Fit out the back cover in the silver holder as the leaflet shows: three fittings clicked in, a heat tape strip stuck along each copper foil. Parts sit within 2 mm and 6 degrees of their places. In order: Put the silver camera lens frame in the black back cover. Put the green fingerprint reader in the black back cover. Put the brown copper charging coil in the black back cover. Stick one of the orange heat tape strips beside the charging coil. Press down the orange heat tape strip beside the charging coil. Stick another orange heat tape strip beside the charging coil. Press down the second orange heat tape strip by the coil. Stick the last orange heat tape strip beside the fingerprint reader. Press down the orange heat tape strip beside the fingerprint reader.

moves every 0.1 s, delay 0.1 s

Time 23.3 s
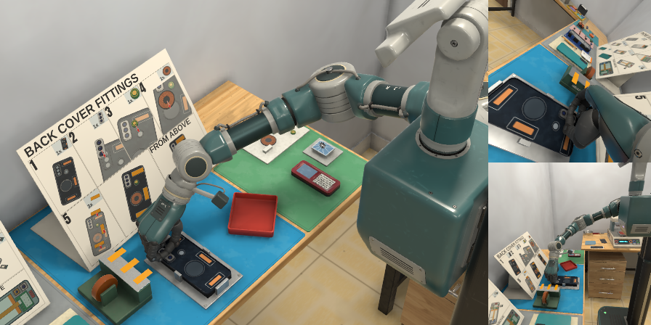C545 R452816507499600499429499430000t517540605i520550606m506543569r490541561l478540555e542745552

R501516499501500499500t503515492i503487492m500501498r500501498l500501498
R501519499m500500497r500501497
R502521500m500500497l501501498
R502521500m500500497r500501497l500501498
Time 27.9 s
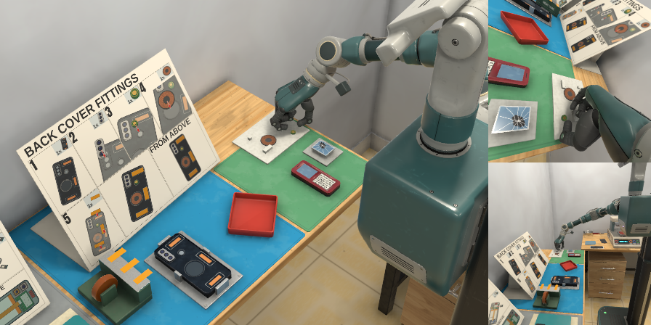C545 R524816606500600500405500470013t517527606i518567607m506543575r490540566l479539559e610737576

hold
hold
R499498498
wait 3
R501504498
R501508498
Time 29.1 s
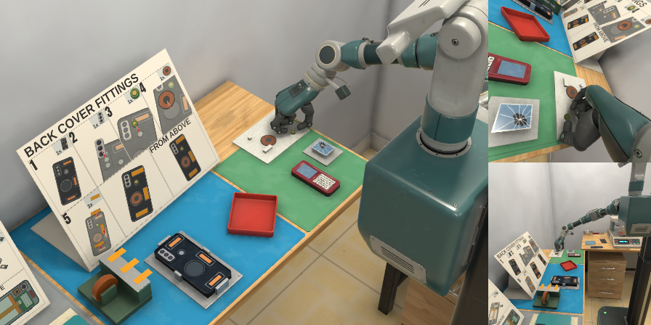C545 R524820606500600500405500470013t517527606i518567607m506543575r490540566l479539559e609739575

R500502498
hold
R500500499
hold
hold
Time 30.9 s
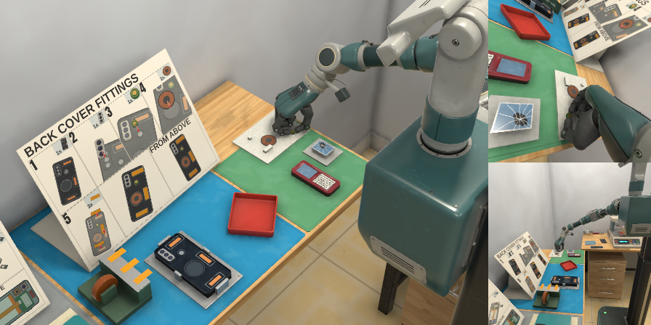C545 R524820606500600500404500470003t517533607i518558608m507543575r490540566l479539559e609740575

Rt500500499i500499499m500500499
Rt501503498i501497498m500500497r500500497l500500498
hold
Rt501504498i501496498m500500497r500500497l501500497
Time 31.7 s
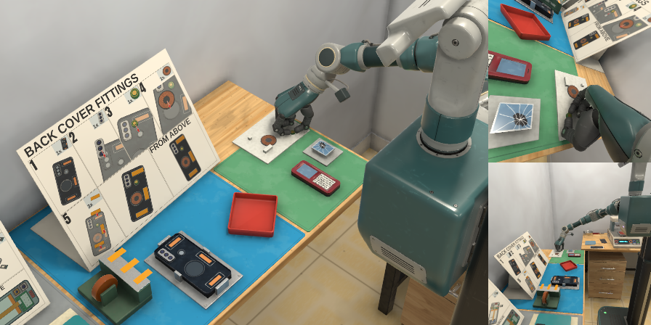C545 R524820606500600500405499470002t518534606i518557608m507543569r490540561l479540555e609740575

R501501499m500500497r500501498l500501498
R501496499
R501490498
R499482496501501500500i501495498m500501498r499501498l500501499
R495477491501502500500
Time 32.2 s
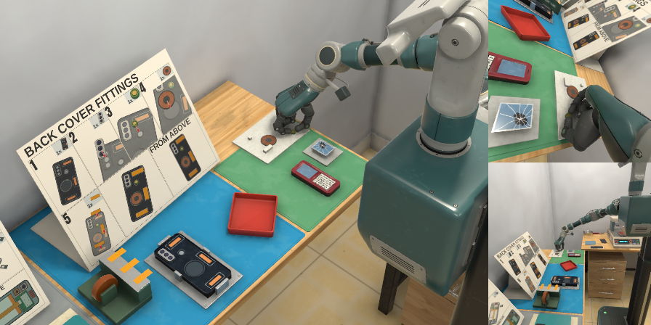C545 R524818605500600500404500470001t518534606i518557608m507543566r490541559l479541553e611738575

R487477479500501499500t500503499
R479482467500500497500t500502499i501497498m500500501r500501500e494490504
R472490458501497492500m500500502r500500502l500499501e479491506
R469496453501494489500m500500503l501499502e467494506
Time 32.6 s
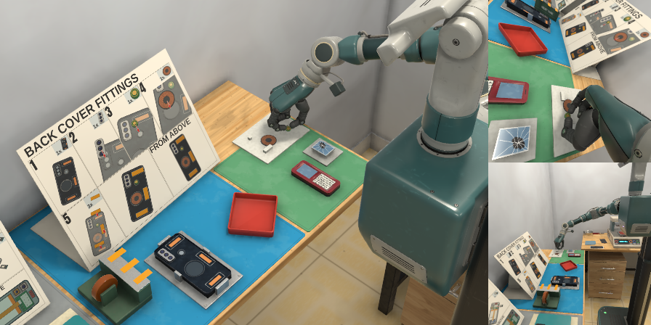C545 R517810596503600501404503471002t518534606i519557608m507544565r490542558l478541552e608733577

R468499451502496489500
R469500451503500491500
R470500451504504493500
R470499451505506495500
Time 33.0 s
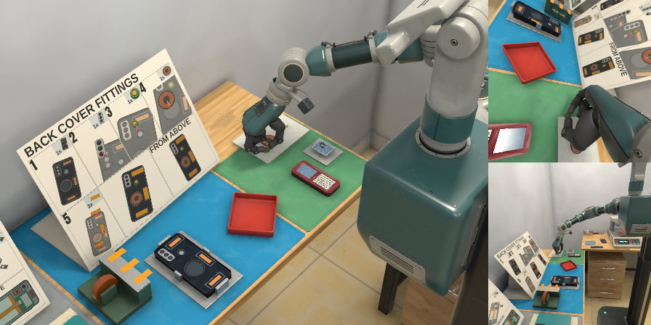C545 R504810575518598504407519468002t518534606i519557608m507544567r490541560l479540554e592732578

R469499451506508497500e463498497
R470500451505510499500
R471499452505512502500
R471500452504514504500
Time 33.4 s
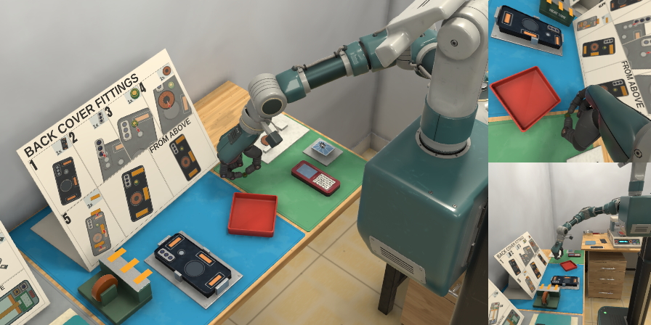C545 R491809555523597510405524482002t518534606i519557608m507544567r490541560l479540554e577733576

R472500453503516505500
R472499454502517506500e468515484
R474499458501518508500e471516483
R477499462500518508500e475518482
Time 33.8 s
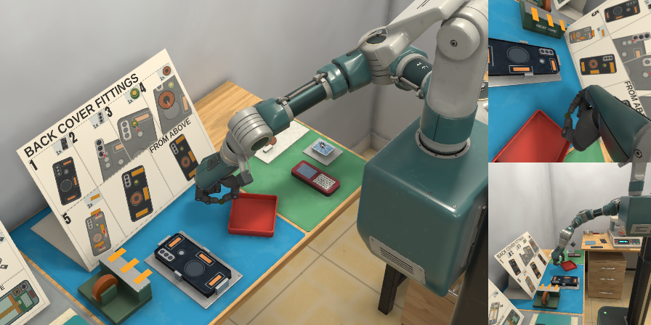C545 R480809538518598509402518503002t518534606i519557608m507544567r490541560l479540554e566738571

R481500468498517508500e481519483
R484499472498517508500e484518483
R486500475498518508500e485518483
R485500475497518507500e483517481
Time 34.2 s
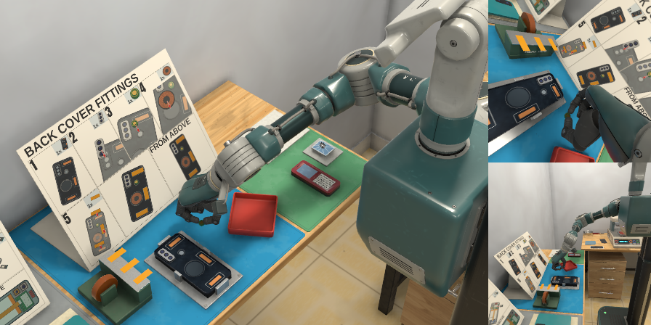C545 R470809522507600504405505532002t518534606i519557608m507544567r490541560l479540554e555747562

R484502474498516505500
R484504474499514503500
R488509479500509501500
R492513487500504500500
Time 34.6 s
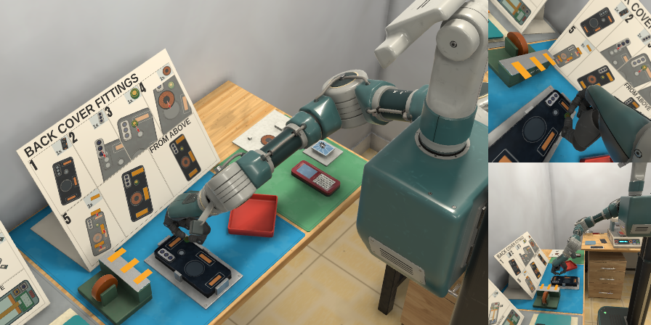C545 R463811511500600500415500552002t518534606i519557608m507544567r490541560l479540554e547754552

R497510494
hold
hold
hold
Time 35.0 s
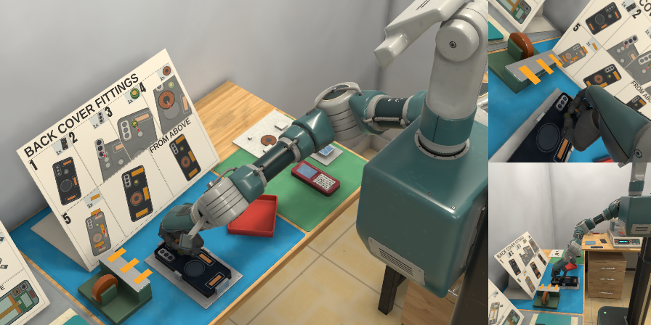C545 R461814509500600500416501554002t518534606i519557608m507544567r490541560l479540554e546755550

hold
R500502501
R499504503
R500505502
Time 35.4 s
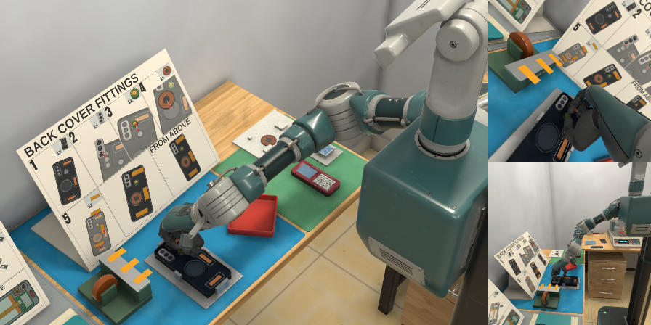C545 R461815510500600500416500554002t518534606i519557608m507544567r490541560l479540554e546756550

R500505500
R500503500
hold
Rt500502499i500496498
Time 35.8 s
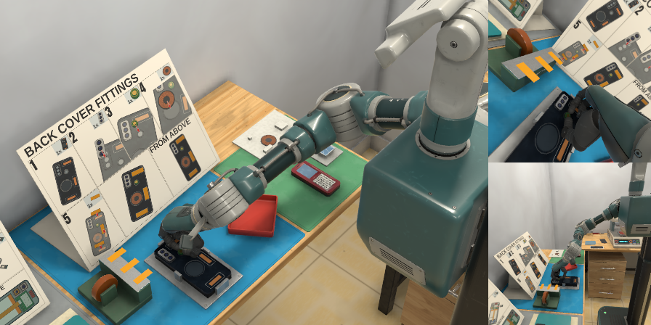C545 R461816510500600500416500554002t518534606i519557608m507544567r490541560l479540554e546756550

Rt500503499
Rt500502499m500500499
Rt500501500i501499500m500500499
Rt500499500i500501500m500500501
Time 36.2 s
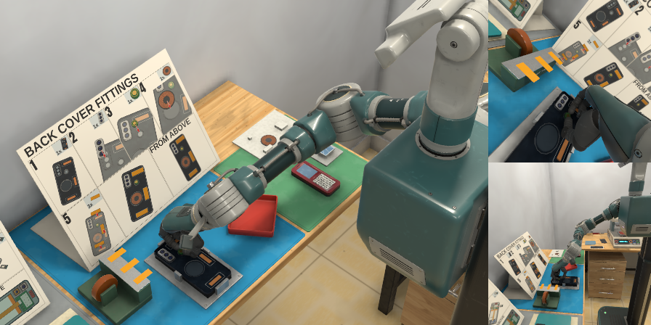C545 R461816510500600500416500554002t518534606i519557608m507544567r490541560l479540554e546756550

Ri500502500m500500501
Rt500497500i500503500
Rt500497500i500503500
Rt500495500i500504500
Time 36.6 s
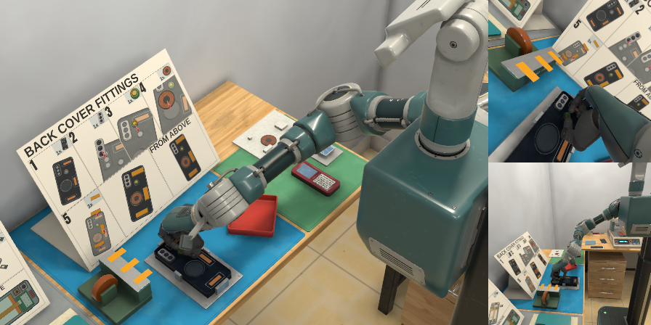C545 R461816511500600500416501554006t518531606i519559608m507544568r490541560l479540554e546756550

Rt500498500i499505500m500500502r500500502l500500502
Rm500499504r500499503l500499502
Rt500501500m500499505r500499505l500499504
Rr500499503
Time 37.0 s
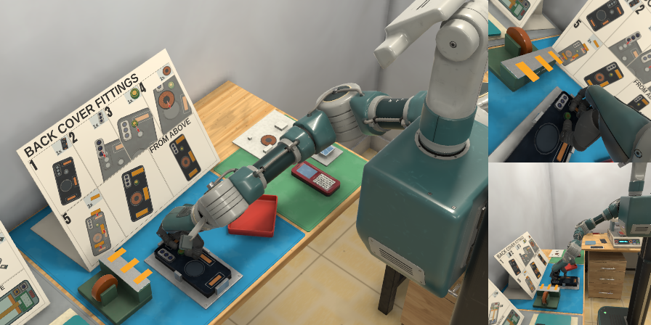C545 R461816511500600500416500554010t518529606i518564608m507543571r490541563l478539557e546756550

R500496498m499500503r500500502
R500492499r500500502l500500501
Rm500500501
R501498499
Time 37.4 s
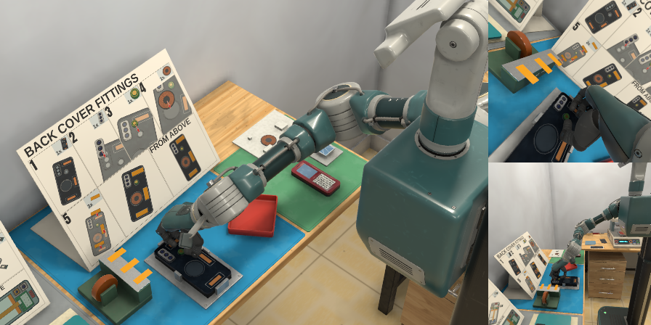C545 R461814511500600500416500554010t518529606i518564608m506543574r490540566l478539559e546755550

Rl501500501
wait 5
R500500500
hold
hold
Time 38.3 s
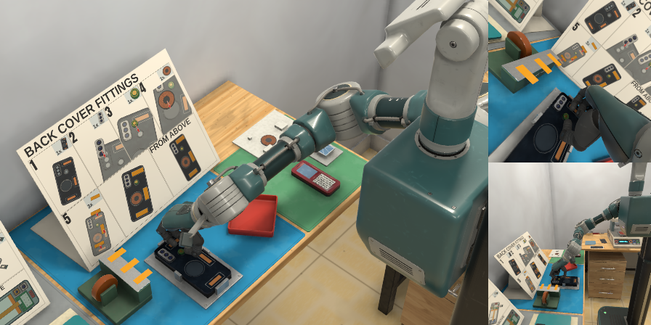C545 R461814510500600500416500554010t518529606i518564608m506543574r490540566l479539560e546755550

hold
Rt499505500i500495500
hold
Rt500504500
Rt500502500i500495500
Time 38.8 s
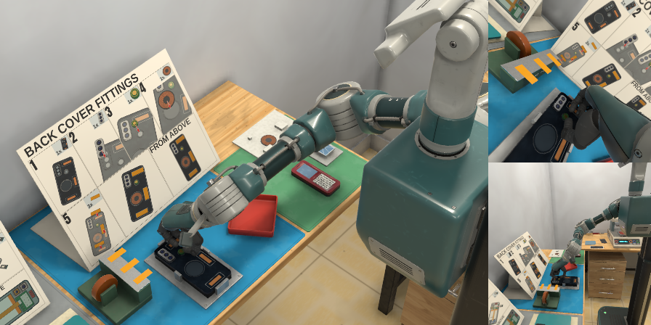C545 R461814511500600500416500554003t517534606i518560608m507543574r490540566l479539560e546755550

Ri500495500
Rt500502500i501495500
Rt500502500i500495500
Rt500503500i500495500
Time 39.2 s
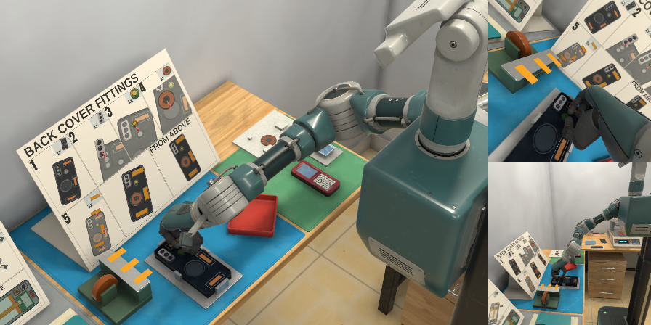C545 R461814511500600500416500554000t517536606i519555608m507543574r490540566l479539560e546755550

Rt500503500i500496500
Rt500503500
R501500498t500504500
R501500496t500505500e498498499
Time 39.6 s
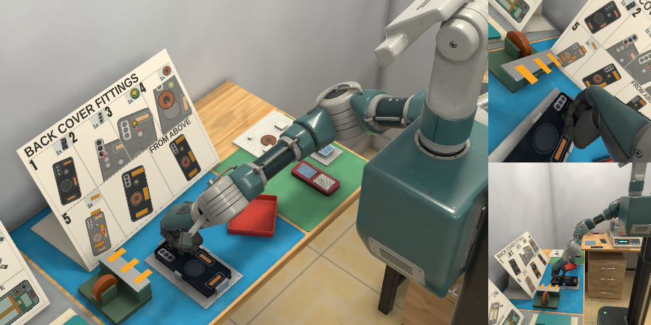C545 R461814511500600500416500554000t517539607i519552608m507543574r490540566l479539560e546755550

R501502496t500500499i500499499e498498499
R500506498t501502498i501497498m500500499r500500498l500500498
R500509499m500500497r500500497l500500497
R501510498r500500497
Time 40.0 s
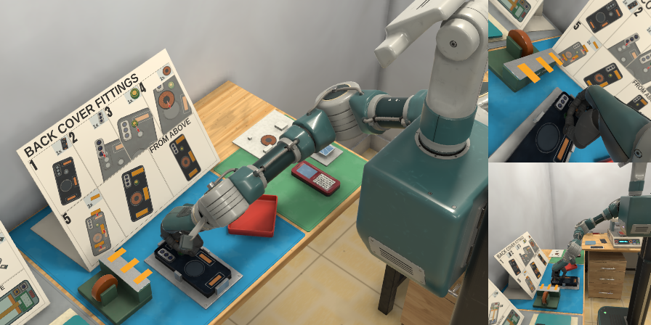C545 R461816510500600500416500554000t517540606i520551607m507543573r490540565l479539558e546755550

R501513498t501508497i501493497m500500497r500500497l500500498
R501516498t502513493i502489493m500500497r500500497l500501498
R501517498t502515492i502487492m500500497r500500497l501501498
Rm500500497r500500497l501501498
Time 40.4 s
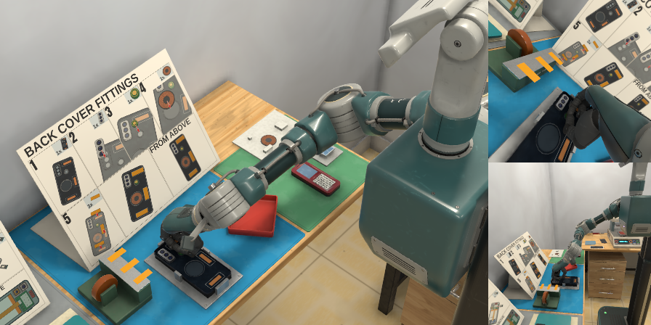C545 R461816510499600500416499554000t517540604i520550605m507543569r490540561l479540555e546756549

Ri502487493m500500497r500500497l500501498
Rm500500497l500500498
R502513498m500500497r500501498l500500498
R502507498r500501498l500501498
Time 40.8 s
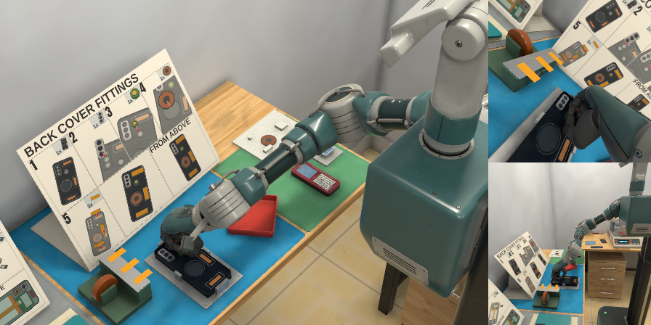C545 R461816510499600500416499554000t517540604i520550605m507543566r490540559l478541553e546756549

R502500498m500501498
R502493498r500501499
R501487498m500501499e498492504
R501484499t503515491m500501499r499501499
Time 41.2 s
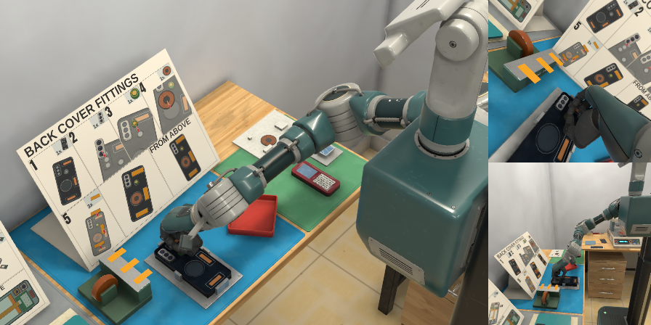C545 R461814510500600500416501554000t517540606i520550607m507544563r490542557l478542551e546755550

R501487499r499501499
R501492499r500501499
Rr500501499
hold
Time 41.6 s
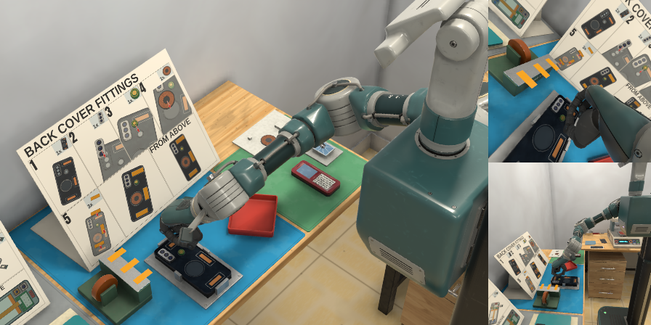C545 R461810510500600500416500554000t517541606i520550607m507545563r490543556l478542551e546753551

hold
R503499504t502510494i501492494m500499502r500500501l500500501
R508498513t500494500i499510500m500499505r500499504l501498504
R515498526t498479503i497525502m500499510r500498508l501498506
R521499537t497474503i497527502m500501508r500499505l501498507
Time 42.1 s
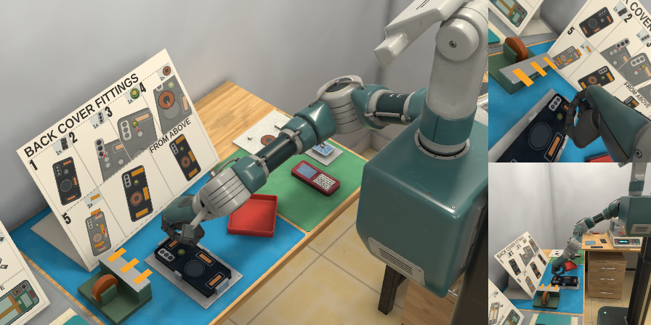C545 R464809514500600500416500554000t517539605i520554607m507544566r490542558l478541554e550752555

R524499544t498480502i497521501m500500506l500499504e535490529
R526500547t500490499r500500502e538488528
R526499548i499503500l500500501e541489525
R527500548r500500502e541488522
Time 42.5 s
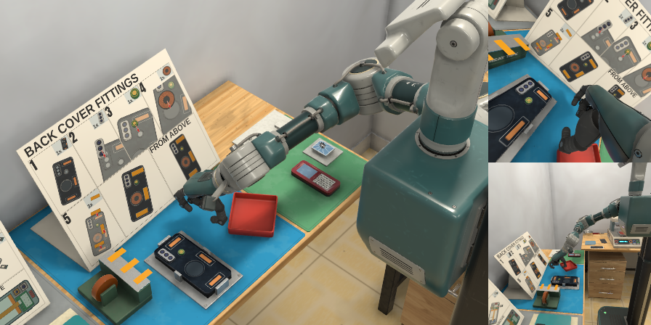C545 R474809534500600500416500554032t515515608i516580609m507544574r490541563l478539559e567748567

R526500548t500501500i499499500r500500502e541487519
R526500548t500501500e540487516
R526499548r500499501e539486513
R526499548e537487510
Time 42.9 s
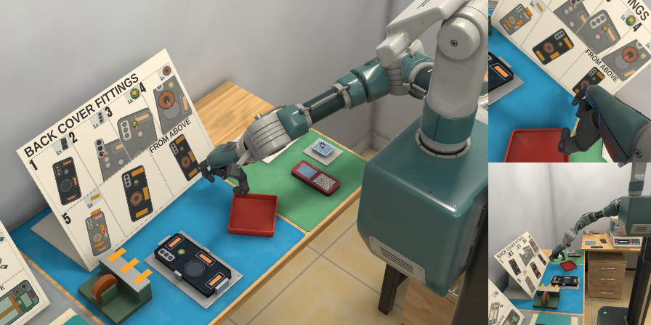C545 R486809555500600500416500554031t516515608i516579609m507544574r490541565l478539559e584743574

R526499548e535486508
R527500548e533486506
R527500548500501500500e531487504
R526500548e527487503
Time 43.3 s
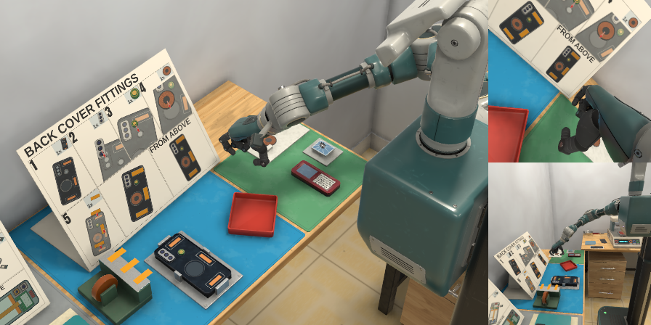C545 R496809574500600500416500554031t516515608i516579609m507544574r490540566l478539559e596738577

R524504546e522491501
R522509542501500501500e517494500
R517515529
R509516515
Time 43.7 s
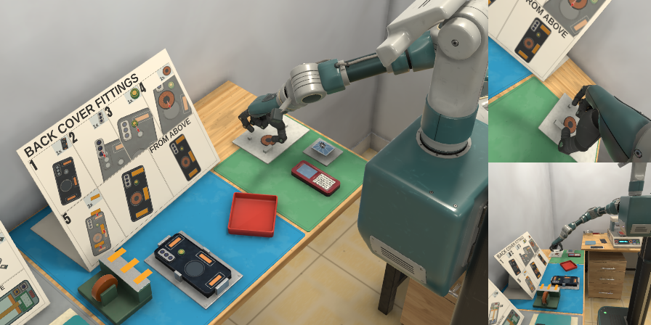C545 R508812596500600500416500554031t516515608i516579609m507544574r490540566l478539559e606734577

R503512505
hold
hold
R501500498
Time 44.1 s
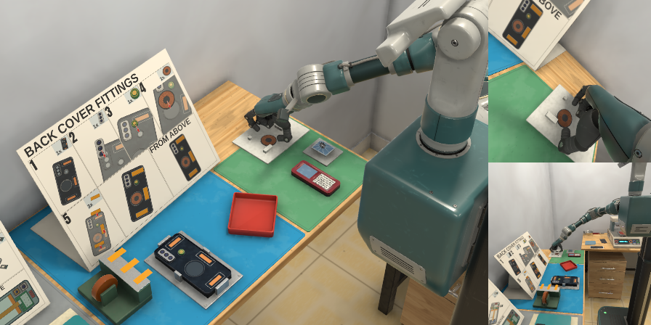C545 R509816599500600500416500554031t516515608i516579609m507544574r490540566l478539559e606735577

hold
hold
R500503499
R500508499
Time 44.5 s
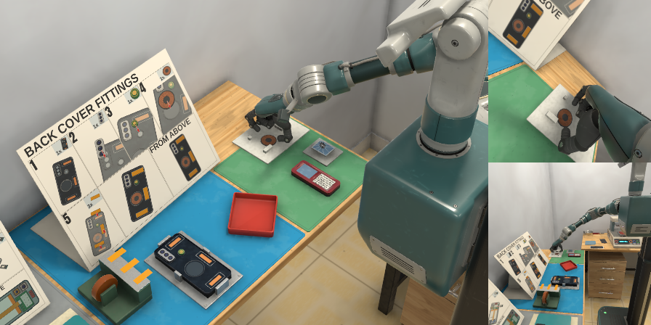C545 R509816599500600500416500554031t516515608i516579609m507544574r490540566l478539559e606735577

R500509499
R501506499
R501505499
R500504498
